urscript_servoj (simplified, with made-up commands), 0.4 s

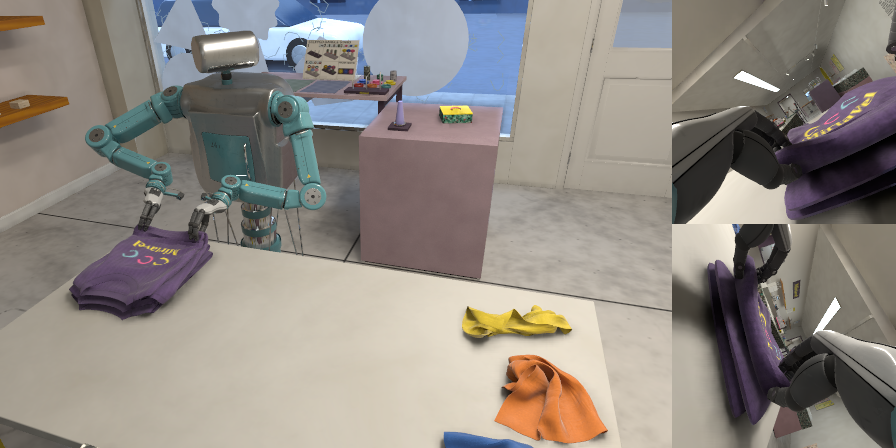R joints 72 48 -108 129 -25 -69 71, 481 -126 874, 65 -10 -75, 64 60 48, 18, tips 15 30 124, 21 63 125, 4 63 125. L joints 26 24 -63 121 -46 -78 80, 482 79 875, 65 -5 -75, -75 -17 -64, 21, tips 16 -28 124, 21 -64 125, 4 -65 125. Torso joints 277. Base. Camera 1527 996 1618, -81 -34 -48, -37 93 -4
right: servoj([1.2603, 0.8307, -1.8793, 2.2562, -0.4291, -1.2068, 1.2370])
right: rq_move(208)
right: set_thumb([0.015, 0.030, 0.124])
right: set_index([0.021, 0.063, 0.125])
right: set_middle([0.004, 0.063, 0.125])
left: servoj([0.4478, 0.4271, -1.1034, 2.1074, -0.8075, -1.3579, 1.4047])
left: rq_move(199)
left: set_thumb([0.016, -0.028, 0.124])
left: set_index([0.021, -0.064, 0.125])
left: set_middle([0.004, -0.065, 0.125])
set_torso([0.277])
set_base([0.000, 0.000, 0.0000])

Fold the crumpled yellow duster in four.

right: servoj([1.2574, 0.8333, -1.8798, 2.2658, -0.4322, -1.2136, 1.2340])
right: rq_move(190)
right: set_thumb([0.015, 0.028, 0.124])
right: set_index([0.021, 0.066, 0.125])
right: set_middle([0.004, 0.066, 0.125])
left: servoj([0.4418, 0.4282, -1.1054, 2.1176, -0.8125, -1.3634, 1.4011])
left: rq_move(190)
left: set_thumb([0.015, -0.027, 0.124])
left: set_index([0.021, -0.066, 0.126])
left: set_middle([0.004, -0.067, 0.125])
